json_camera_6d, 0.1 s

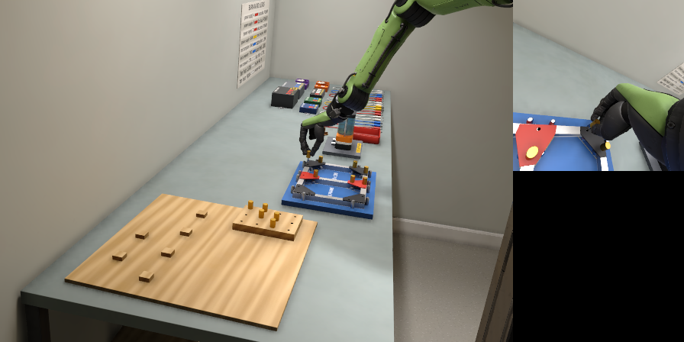R 161 -61 1609, -11 91 39, -76 -33 56, 3, tips 14 37 124, 24 56 126, 6 54 125, -10 43 55. Base. Camera 592, 7 -93 -36
{"arm": {"position": [0.161, -0.061, 1.609], "rotation": [-0.645, 0.233, -0.728, -0.756, -0.332, 0.564], "gripper": 0.003, "thumb": [0.014, 0.037, 0.124], "index": [0.024, 0.056, 0.126], "middle": [0.006, 0.054, 0.125], "ring": [-0.010, 0.043, 0.055]}, "base": [0.000, 0.000, 0.000]}

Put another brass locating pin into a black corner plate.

{"arm": {"position": [0.161, -0.053, 1.611], "rotation": [-0.642, 0.234, -0.730, -0.759, -0.330, 0.561], "gripper": 0.000, "thumb": [0.016, 0.051, 0.119], "index": [0.022, 0.046, 0.122], "middle": [0.005, 0.049, 0.122], "ring": [-0.010, 0.043, 0.056]}, "base": [0.000, 0.000, 0.000]}
